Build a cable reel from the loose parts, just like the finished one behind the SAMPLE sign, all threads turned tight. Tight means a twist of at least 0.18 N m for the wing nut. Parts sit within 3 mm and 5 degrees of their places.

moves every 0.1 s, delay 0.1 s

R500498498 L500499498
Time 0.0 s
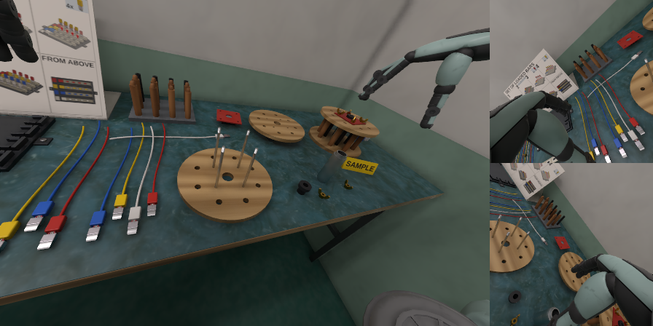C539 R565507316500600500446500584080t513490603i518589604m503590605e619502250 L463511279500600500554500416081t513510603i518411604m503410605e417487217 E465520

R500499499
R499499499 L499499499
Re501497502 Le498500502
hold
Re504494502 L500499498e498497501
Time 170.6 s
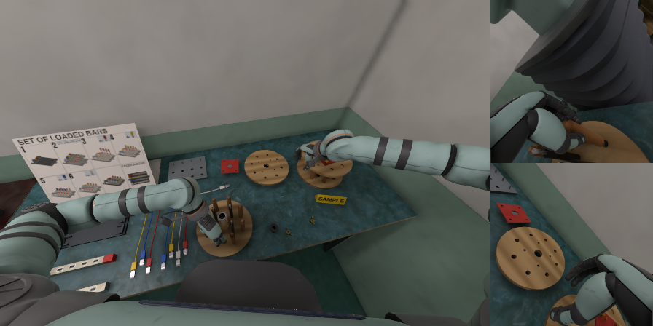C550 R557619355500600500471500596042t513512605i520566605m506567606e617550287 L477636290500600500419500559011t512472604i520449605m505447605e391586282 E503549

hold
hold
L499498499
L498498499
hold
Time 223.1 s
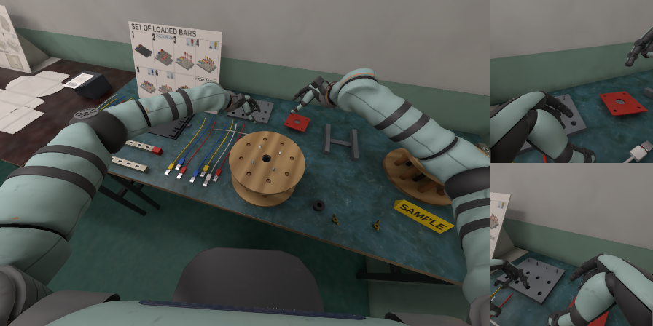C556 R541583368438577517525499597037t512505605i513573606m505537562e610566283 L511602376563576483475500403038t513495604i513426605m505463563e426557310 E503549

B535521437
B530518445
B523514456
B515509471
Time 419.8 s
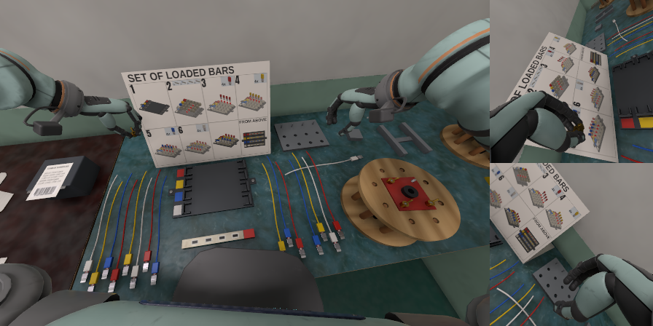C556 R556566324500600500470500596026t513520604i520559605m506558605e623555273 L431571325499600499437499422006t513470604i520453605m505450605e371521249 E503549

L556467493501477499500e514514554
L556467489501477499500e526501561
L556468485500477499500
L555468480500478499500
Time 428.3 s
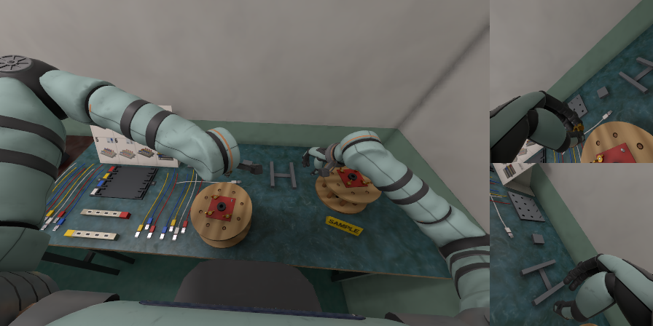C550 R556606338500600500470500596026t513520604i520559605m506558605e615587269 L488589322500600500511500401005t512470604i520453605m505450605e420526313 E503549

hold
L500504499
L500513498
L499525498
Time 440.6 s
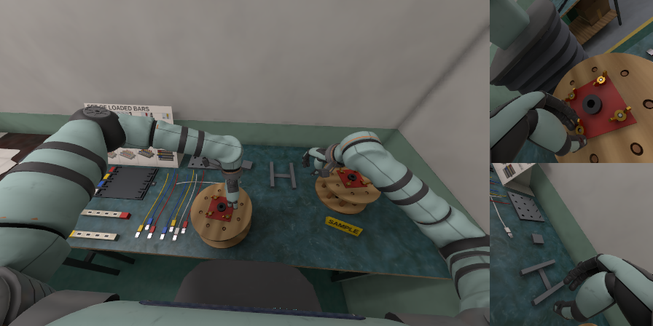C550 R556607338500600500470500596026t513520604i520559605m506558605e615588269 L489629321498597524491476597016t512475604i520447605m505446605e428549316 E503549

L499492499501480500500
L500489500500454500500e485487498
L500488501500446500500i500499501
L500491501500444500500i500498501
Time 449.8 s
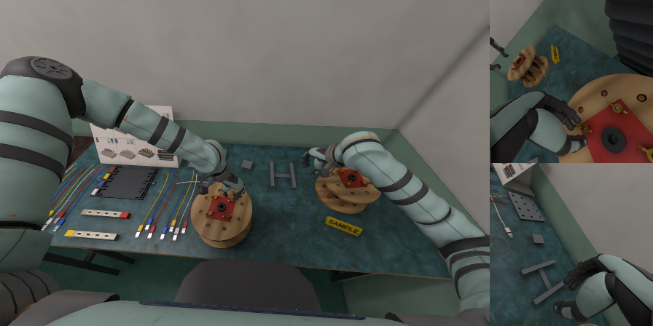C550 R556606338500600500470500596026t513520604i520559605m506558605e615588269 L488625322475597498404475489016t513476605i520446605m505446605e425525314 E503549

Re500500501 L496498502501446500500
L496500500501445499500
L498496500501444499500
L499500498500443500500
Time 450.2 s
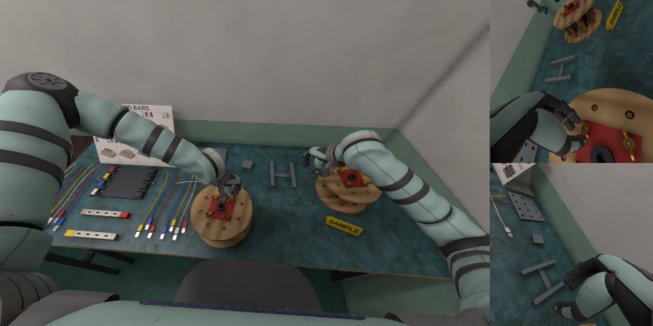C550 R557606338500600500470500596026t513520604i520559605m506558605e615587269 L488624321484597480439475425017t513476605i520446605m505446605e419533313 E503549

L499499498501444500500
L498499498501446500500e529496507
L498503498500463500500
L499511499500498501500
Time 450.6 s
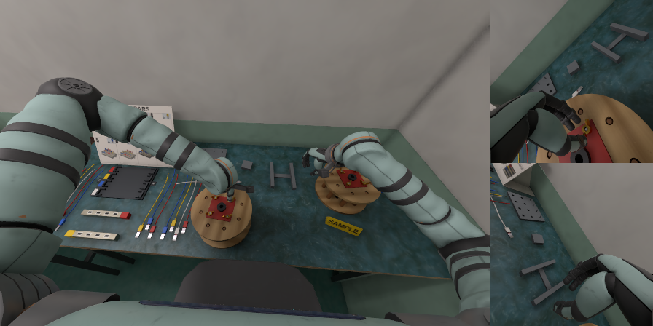C550 R556607338500600500470500596026t513520604i520559605m506558605e615588269 L488625321505597476515475404017t513476605i520446605m505446605e428534316 E503549

L499514499500529501500
L500507499500547500500
L500501498500554500500
L500499498500557500500e483493495
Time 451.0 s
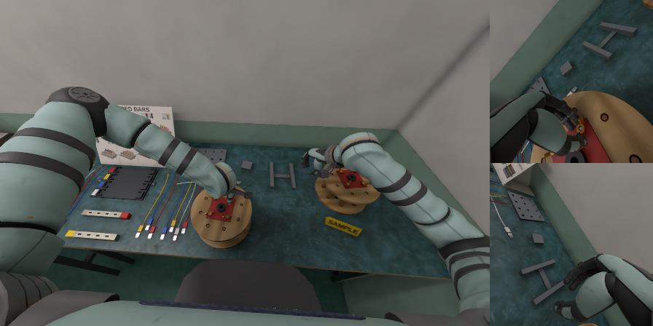C550 R556607338500600500470500596026t513520604i520559605m506558605e615588269 L488630321496597476487475404017t513476605i520446605m505446605e425539316 E503549

L501499498499558500500
L502498498499558500500i500503500
L502498497500555500500i500503499
L501499497500547500500i500504499
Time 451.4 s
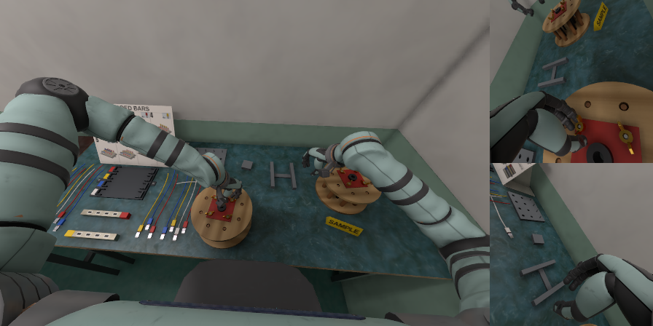C550 R556607338500600500470500595026t513520604i520559605m506558605e615588268 L488629321478597486418474448018t513476605i520444606m505446605e421533314 E503549

L501498498500540499500e506497501
L501498498501542499500i500504499e482526500
L498499497500551500500
L497499496499557500500
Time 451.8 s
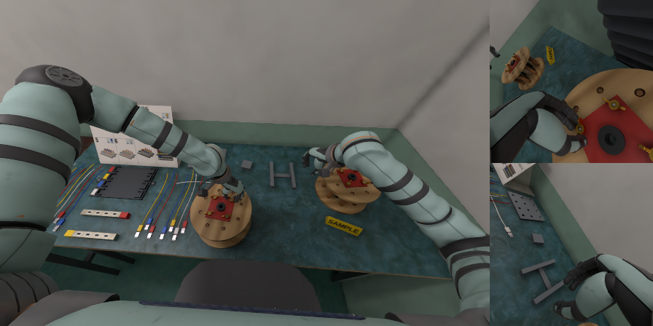C550 R556606338500600500470500596026t513520604i520559605m506558605e614587269 L488629322475597503404475510016t513475605i520446605m505446605e423532314 E503549

L498499496499558500500i499503499
L499498497500558500500e514518504
L499498497501558500500
L499499497501558500500
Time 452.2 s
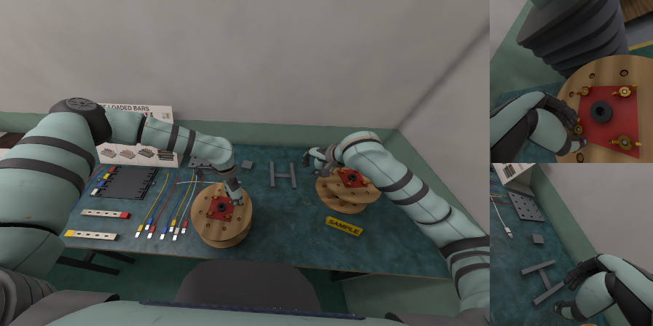C550 R556606338500600500470500596026t513520604i520559605m506558605e615587269 L489629321486597520445475580016t513475605i520446605m505446605e424544315 E503549

L497499497500558501500e523505504
L497499497500546501500
L498499498500523500500
L498499499i501502500
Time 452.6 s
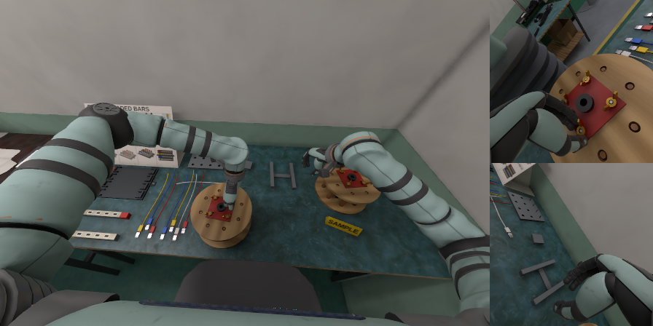C550 R556607338500600500470500596026t513520604i520559605m506558605e615588269 L489629320505597524520475595016t513476605i519447605m505446605e432547317 E503549

Lt500499500i501501500
hold
hold
L499495500501479501500
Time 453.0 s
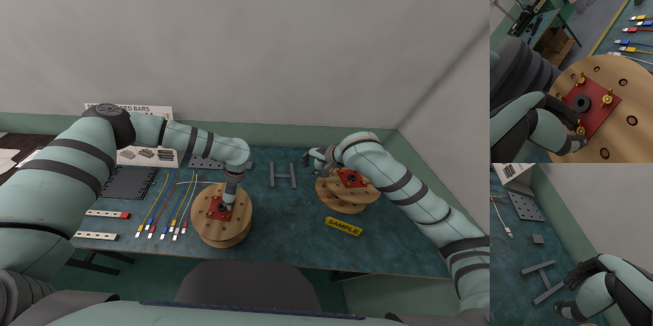C550 R556607338500600500470500596026t513520604i520559605m506558605e615588269 L489629320507597524525475594015t513475605i520448605m505446605e432547317 E503549

L500491500501457501500i500500501
L500488500500447500500i500499501e481487497
L500489501500445499500i500499500e480484496
L500493501500444499500i500499500e480486495
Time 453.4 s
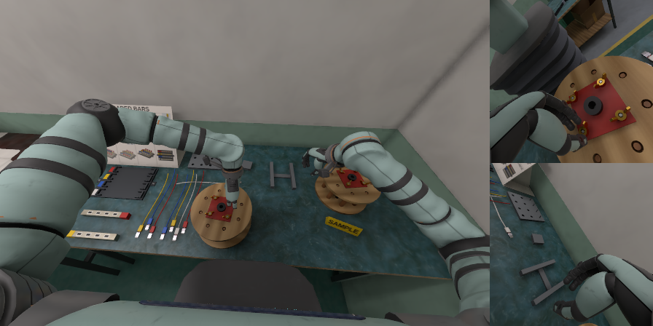C550 R556607338500600500470500596026t513520604i520559605m506558605e615588269 L489626321492597524475475593015t513475605i520448606m505446605e427544316 E503549

L500496501500444499500e484485495
L500498501500445499500e491478496
L500499501500446499500
L500498501500450499500
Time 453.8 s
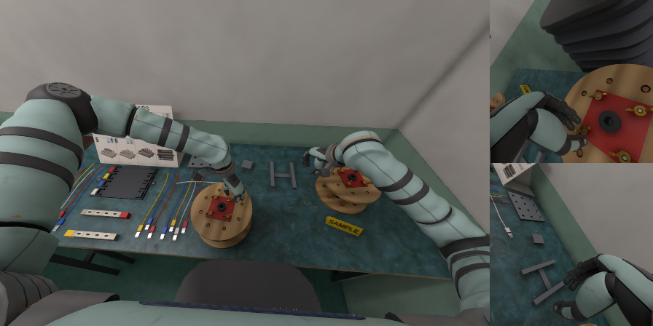C550 R556606338500600500470500596026t513520604i520559605m506558605e615587269 L489624321478597514418474552016t513475605i520447606m505446605e421535314 E503549

L499498500500454499500e512473498
L499499499500454500500e492500498
L498499500500451500500e481523499
L497499502501447499500
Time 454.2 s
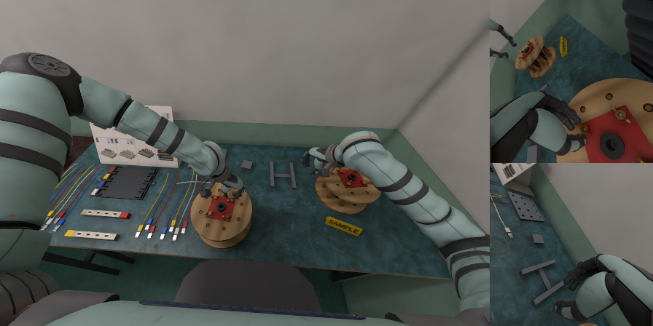C550 R556606338500600500470500596026t513520604i520559605m506558605e615587269 L488624321475597493407474474016t513475605i520447606m505446605e422527313 E503549

L497497501501445499500
L497500499500444499500
L498499499500443500500
L499499498501444500500e524500507
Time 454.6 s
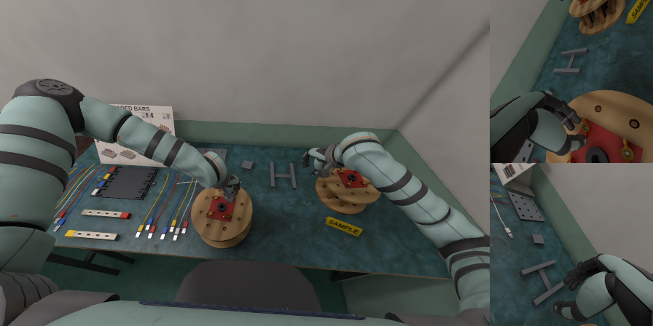C550 R556607338500600500470500596026t513520604i520559605m506558605e615588269 L488625321489597478455475414016t513475605i520447606m505446605e420535314 E503549

L499499498501446500500
L498502498500460500500
L499511499500495501500
L500514499500527501500
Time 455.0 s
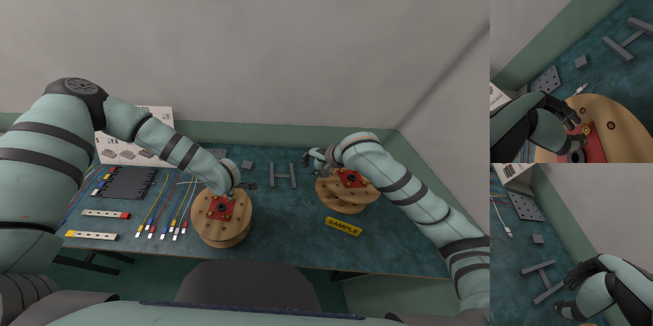C550 R556607338500600500470500596026t513520604i520559605m506558605e615588269 L487625321507597476525475406016t513475605i520447606m505446605e429535316 E503549

L499508498500545500500e481509496
L499501498500554500500e479498495
L500498498500557500500
L502499498499558500500
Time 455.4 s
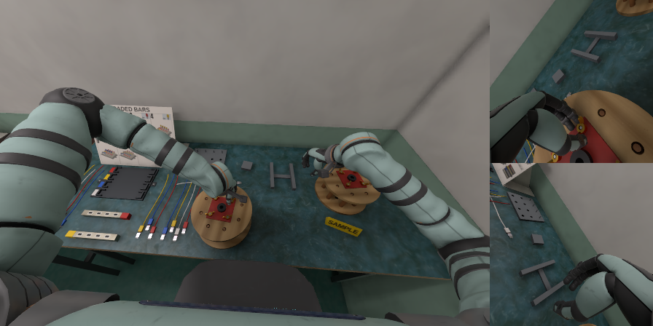C550 R556607338500600500470500596026t513520604i520559605m506558605e615588269 L488629321492597477469476408016t513475605i520445606m505446605e423538315 E503549

L502497498499558500500i499502499
L502499497500555500500i499503499e516475501
L501498497500548500500i500504499
L501497498500541499500i500504499e516489502
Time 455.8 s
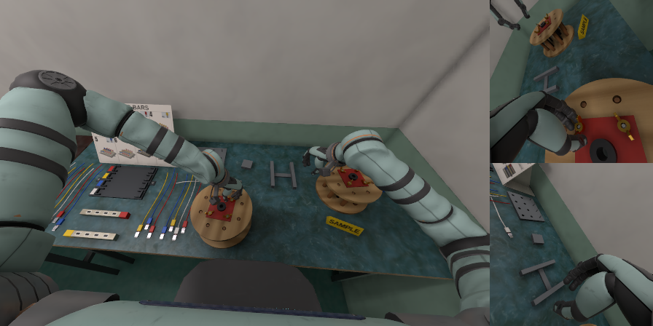C550 R556606338500600500470500596026t513520604i520559605m506558605e615587268 L488629321476597490410474464017t513475605i520444606m505446605e423530314 E503549

L501499498501542499500e483527500
L499499497500550500500i500504499
L496500497499556500500i500503499
L498498497500558500500
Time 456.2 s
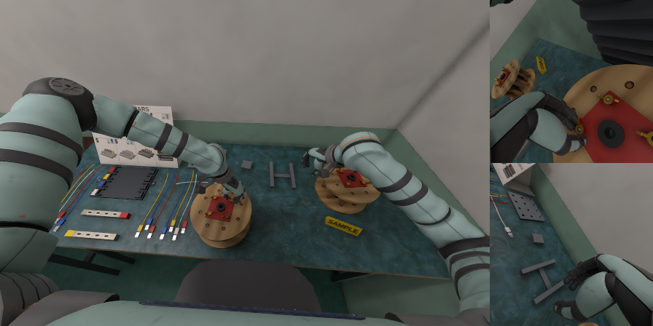C550 R556607338500600500470500596026t513520604i520559605m506558605e614588269 L488629322476597508407474528016t513475605i520446605m505446605e421536315 E503549

L499499497500558500500e514518504
L499499497500559500500
L498499497500558500500i500503499
L497499496500557501500e522505504
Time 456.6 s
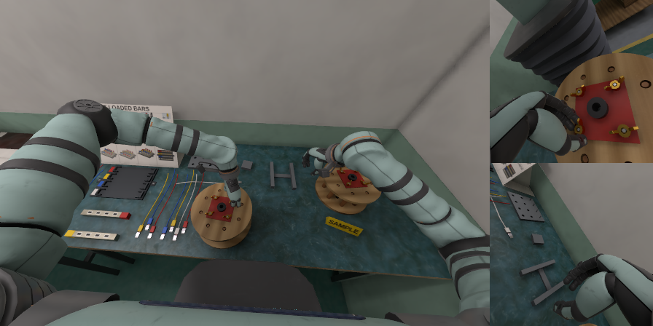C550 R556607338500600500470500596026t513520604i520559605m506558605e615588269 L489629321491597523462475589016t513475605i520446605m505446605e426546316 E503549

L497497497501540501500e517499503
L499493499501498500500
L500490500500462500500
L500489501500447500500i500501500e480487496
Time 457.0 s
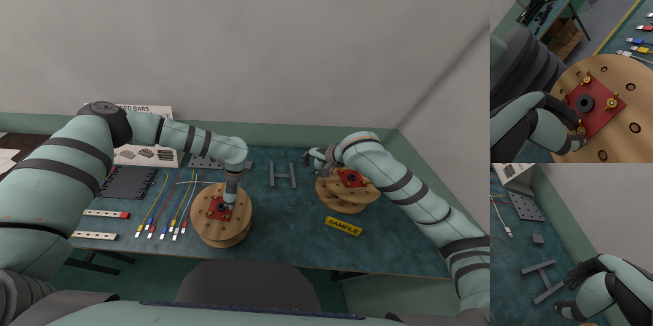C550 R556607338500600500470500596026t513520604i520559605m506558605e614588269 L489628320502597525507475597015t513475605i520448605m505446605e430546317 E503549

L500490501500445500500i500498501e482485496
L500493501500444499500e482483495
L500498501500444499500
L500498502500444500500
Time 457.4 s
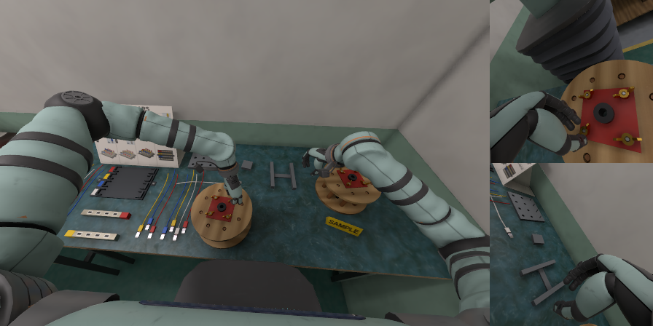C550 R556607338500600500470500596026t513520604i520559605m506558605e615588269 L489625321483597518434475571015t513475605i520447605m505446605e423539315 E503549

L499499501500447500500
L499498500500452499500e515466498
L499498500500457499500e511476498
L499499499500456500500e490508499
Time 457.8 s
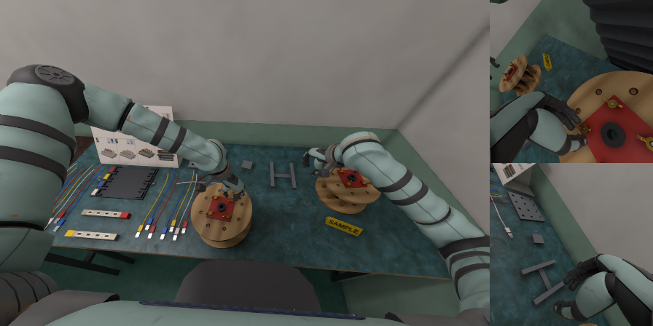C550 R556607338500600500470500596026t513520604i520559605m506558605e615588269 L488625321475597501403475502016t513475605i520447605m505446605e424527314 E503549

L498499500500451500500
L497498502501446499500
L496500501501444499500
L498498500501444499500
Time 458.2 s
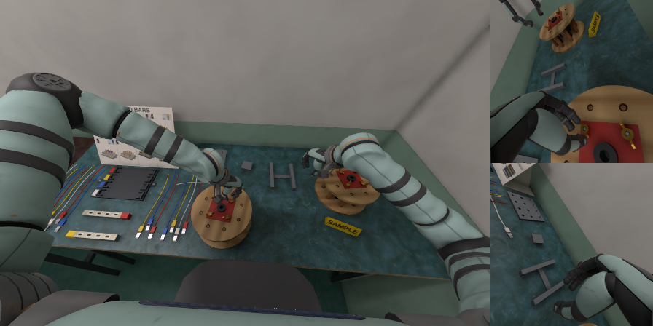C549 R556608338500600500470500596026t513520604i520559605m506558605e614588268 L488626321478597486420474446016t513475605i520447605m505446605e419533314 E503549

L499498499501444500500
L498499498500444500500e525500507
L498499498500445500500
L499504498500466500500
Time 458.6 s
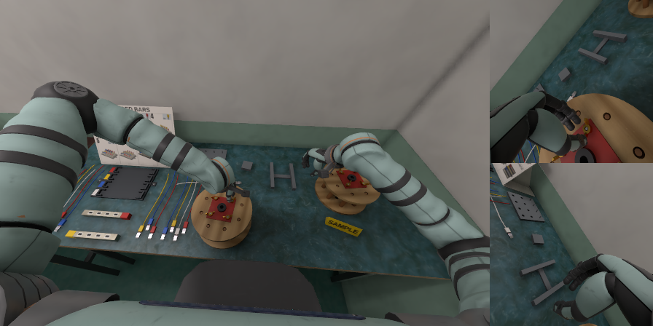C550 R556607338500600500470500596026t513520604i520559605m506558605e615588269 L488625321500597475498475403016t513475605i520447605m505446605e425535316 E503549

L499511499500503501500
L499513499500532501500
L499506498500547500500e478506496
L500500498500554500500e480498495
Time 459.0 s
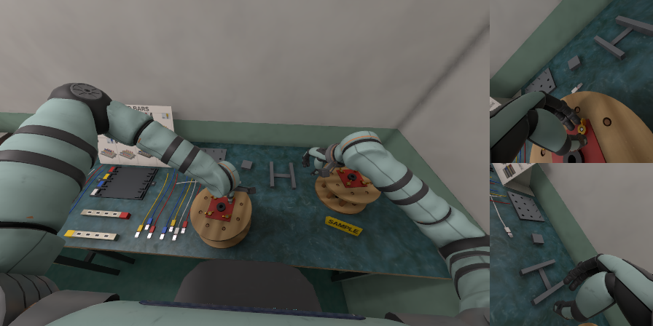C550 R556607338500600500470500596026t513520604i520559605m506558605e614588269 L487629321501597475504475403016t513475605i520447605m505446605e426538316 E503549

L501499498500557500500
L502499498500558500500
L502498498500558500500e506479499
L501499496499554500500
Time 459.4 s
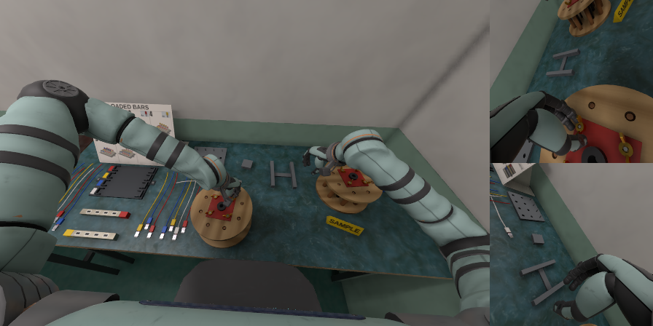C550 R556605338500600500470500596026t513520604i520559605m506558605e616587269 L488628321482597483430475433017t513475605i520445606m505446605e420534314 E503549

L501498497500546500500i500503500e525477502
L501499498500540499500i500504499e503502501
L500498498500543500500e483527500
L498499497500552500500
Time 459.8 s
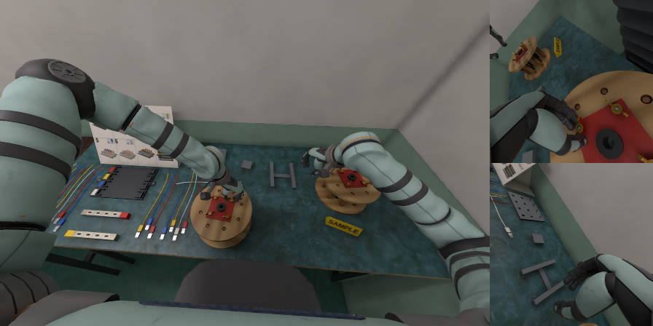C550 R556607338500600500470500596026t513520604i520559605m506558605e614588269 L488629321475597499403475495016t513475605i520446606m505446605e425529315 E503549

L497499496500557500500
L498499496500558500500
L499498497500558500500e514518504
L499498497500558500500
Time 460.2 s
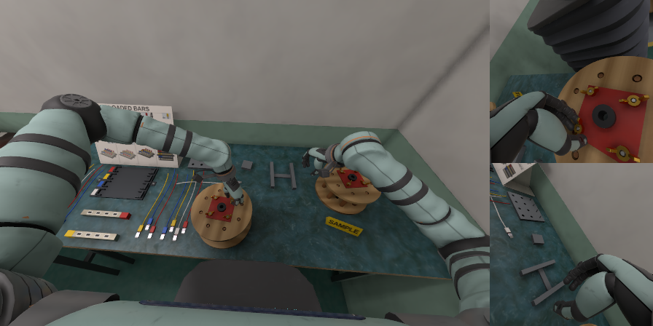C550 R556607338500600500470500596026t513520604i520559605m506558605e615588268 L489629321482597518431475568016t513475605i520446605m505446605e423543315 E503549

L499499497500558501500i501503499
L497499497500557501500e523504504
L497499497500544500500
L497499498500521500500
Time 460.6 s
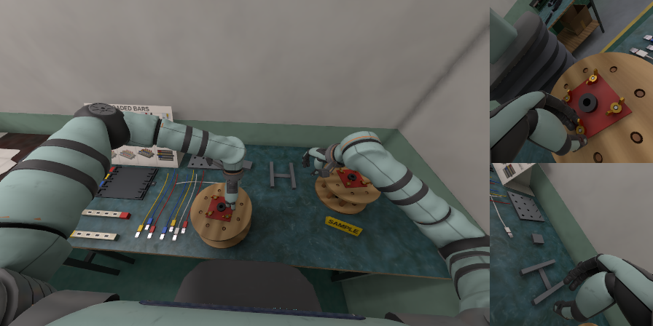C550 R556607338500600500470500596026t513520604i520559605m506558605e615588269 L489629320502597525508475597015t513475605i521447605m505446605e430547317 E503549

L498499499
Li499501500
L499498500501500500500
Li499500500
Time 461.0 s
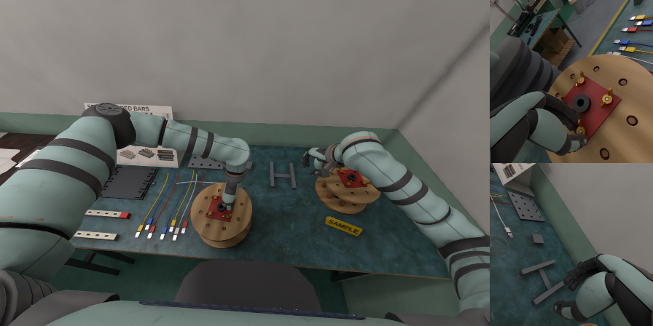C550 R556607338500600500470500596026t513520604i520559605m506558605e615588269 L489629320507597523526476594015t513475605i521448605m505446605e433547317 E503549

hold
L499497499500488500500
L500493500500467500500
L501490500500452500500e485488498
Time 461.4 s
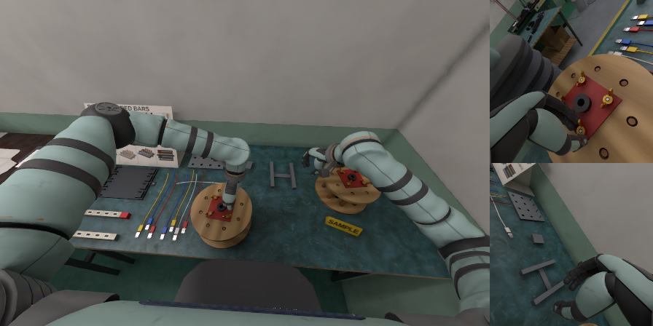C550 R556607338500600500470500596026t513520604i520559605m506558605e615588269 L489629320505597525519475595015t513475605i520447605m505446605e432547317 E503549

L500488501500446500500i500499501
L500490501500445500500
L500495501500445499500
L500498501500445499500e487480495
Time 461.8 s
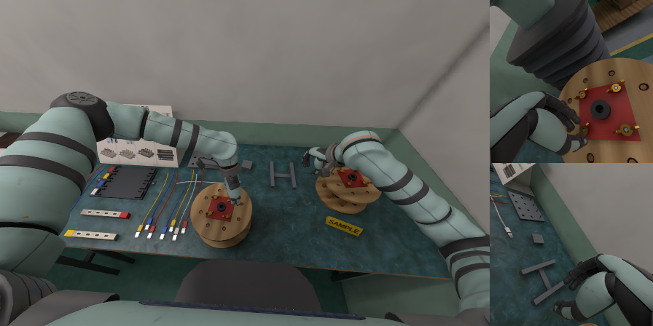C550 R556606338500600500470500596026t513520604i520559605m506558605e615588269 L489625321485597521447474581016t513475605i520447606m505446605e424540315 E503549

L499498501500444499500
L499498501500448499500
L500499501500454499500
L500499500500457500500e511483499
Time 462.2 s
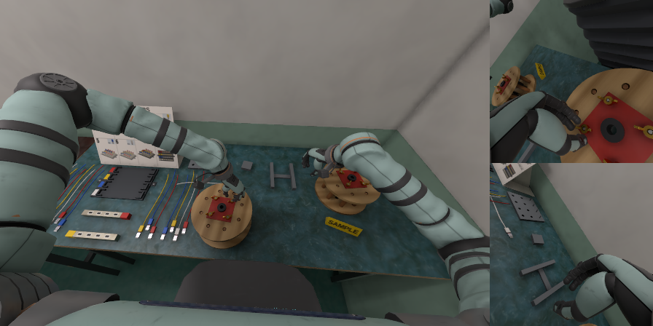C550 R556607338500600500470500596026t513520604i520559605m506558605e615588269 L488626322475597504404475515016t513475605i520446606m505446605e423531314 E503549

L499499499500454500500e486510498
L497499500500450499500
L496498502501446499500
L497497501501444500500
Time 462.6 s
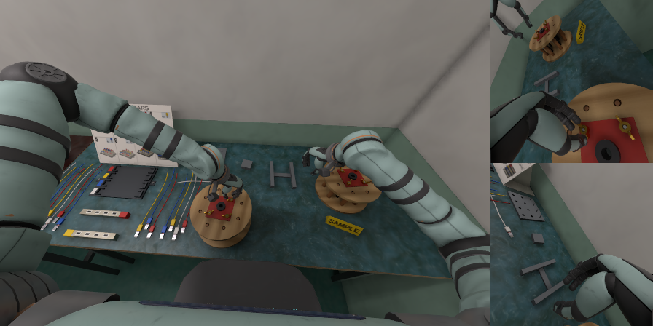C550 R556606338500600500470500596026t513520604i520559605m506558605e615587269 L488624321478597487417474451016t513475605i520446606m505446605e420529313 E503549

L498498499501443500500
L499499498500444500500
L499499498500445499500
L498500498500447500500
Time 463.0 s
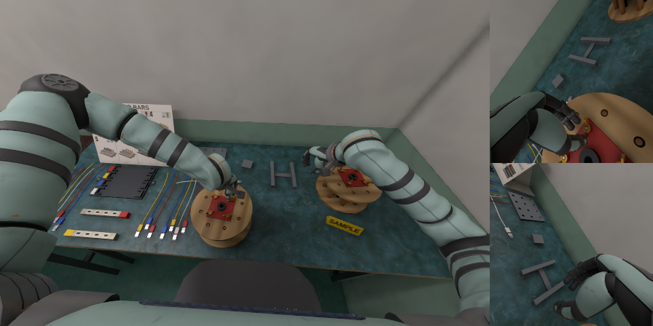C550 R556605338500600500470500596026t513520604i520559605m506558605e615587269 L488623321495597475482475405016t513475605i520446606m505446605e424533315 E503549

L498506499500473501500
L499514499500509501500
L499512499500529500500
L499505498500535500500e484507497
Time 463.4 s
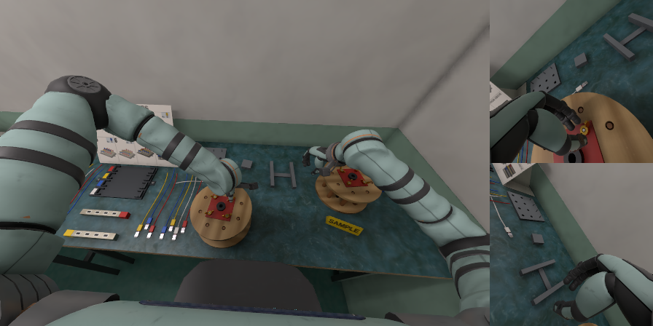C550 R556606338500600500470500596026t513520604i520559605m506558605e615587269 L488626321505597476522475406016t513475605i520446606m505446605e429535316 E503549

L500500498500542500500e485498496
L501499498500550500500
L502500499500551500500i500501499
L502499499500547500500
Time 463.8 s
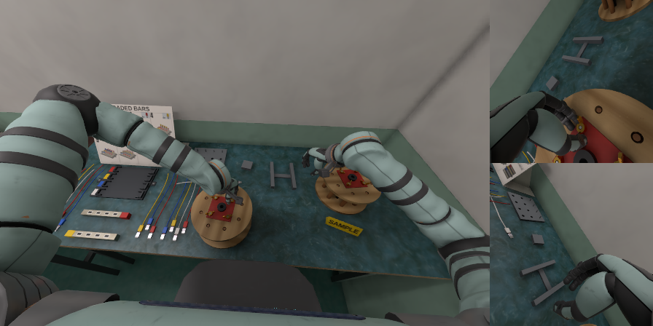C550 R556607338500600500470500596026t513520604i520559605m506558605e615588269 L488629321488597478456475414016t513475605i520445606m505446605e422537315 E503549

L501498499500531499500
L501498499500512499500
Li501501500
Lt499500500
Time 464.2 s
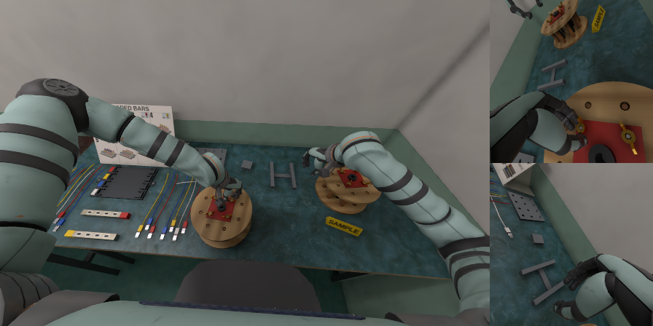C550 R556606338500600500470500596026t513520604i520559605m506558605e615588268 L488629322480597486422476442016t513475605i520446605m505446605e420534314 E503549

L499499498500500500500
hold
hold
L500498498
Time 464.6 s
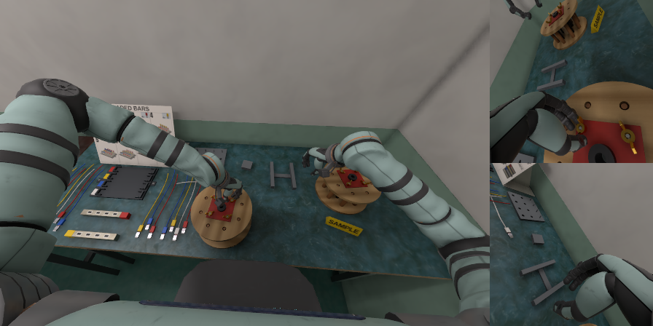C550 R556606338500600500470500596026t513520604i520559605m506558605e615588268 L488629322480597486422476443016t513475605i520446605m505446605e420534314 E503549

R499498498500498500500t500503500i500497500m500497500 L500495498t500504500i500497500m500496500
R499498497500495500500t500505499i500499500m500499500 L500487498t500505500i500496500m500495500
R498498495500489500500t500501500 L501475498i500496499e502477497
R497497493500480500500t500501500 L503460499498497498500i500497499e501466493
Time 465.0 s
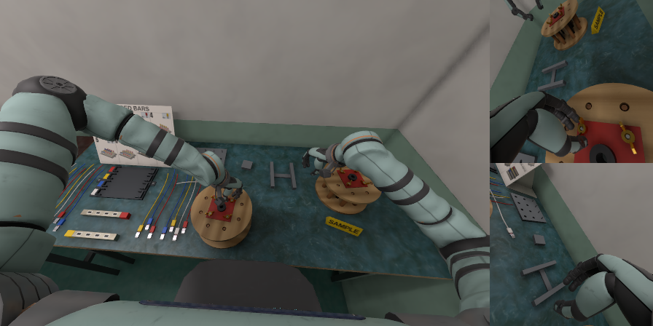C550 R556606337500600500467500594022t513522604i520557605m506557605e615587268 L488627321480597486422476443022t513478605i520443606m505444605e420532313 E503549

R497497491500474500500t500504500i500498500m500498500 L508456499496492494500i500499500e494467490
R496498490500470500500t500499500i500501500m500501500 L517468499493486488500
R495497490500468500500t500503500i500498500m500498500 L524481500492481482500
R494496491500468500500t500498500m500499500e499497503 L528493500491477477500
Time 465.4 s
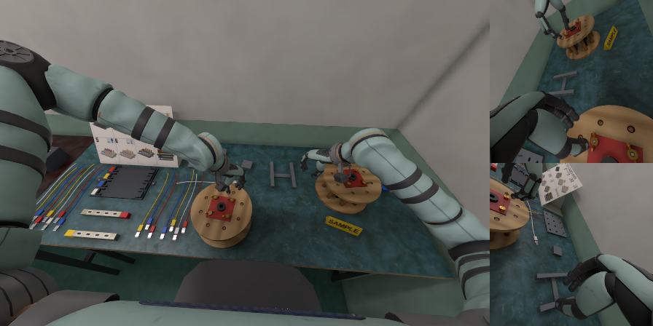C550 R555606334500600500435500576019t513525604i520557605m506556605e617586267 L493611321492597478427479435026t513480605i520441605m505442605e418521311 E503549

R495497491500468500500e497498506 L530501498492476475500
R495497490500467500500e497496509 L531503497494476474500
R495497489500467500500e496495512 L532504497496477473500
R495497489500468500500e494494515 L533504496498478472500
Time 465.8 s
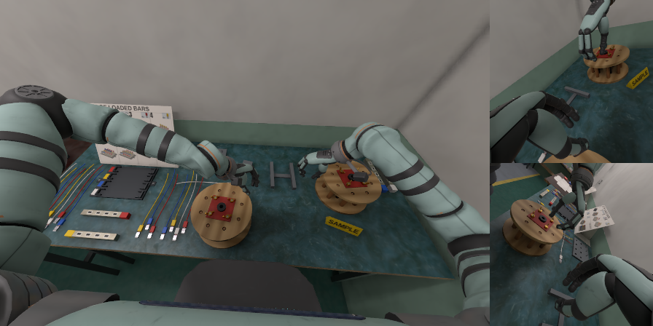C550 R553605330500600500407500536020t513523604i520555605m506555605e617584269 L508610321534590472449493414026t513480605i520441605m505441605e412540311 E503549

R495497489500468500500e493494516 L533504495500478471500
R496497489500467500500e492493518 L533504495503479471500
R496497490500468499500e491491519 L531505495505480473500
R496497490499468499500e490490520 L527507495505483477500
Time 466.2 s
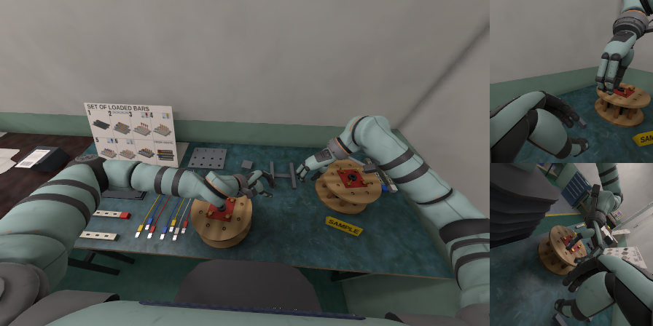C550 R551604326500600501401500487020t513523604i520555605m506555605e615582275 L524611320574566488478507403026t513480605i520441605m505441605e413577304 E503549

R495497489499468500500 L520509496505488483500
R495497489500468500500 L511512497504493491500
R495497490500468500500 L504512497502497496500
R495497490500468500500
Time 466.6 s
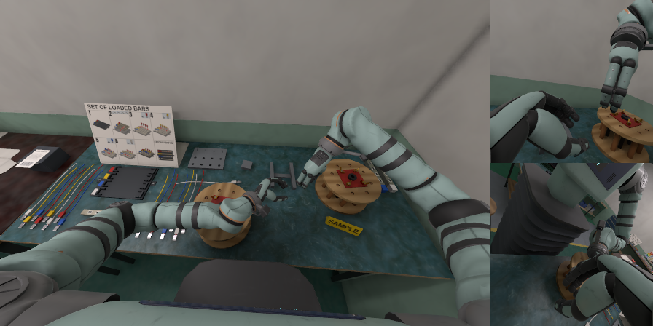C550 R550604322500600500419500441020t513523604i520555605m506555605e610577284 L533615320588547506499516401026t513480605i520441605m505441605e421601289 E503549

R495497490500468499500
R494497490500468499500e491477519 L499499499
R495497490500470500500e493472518
R497498491500474500500e493474515
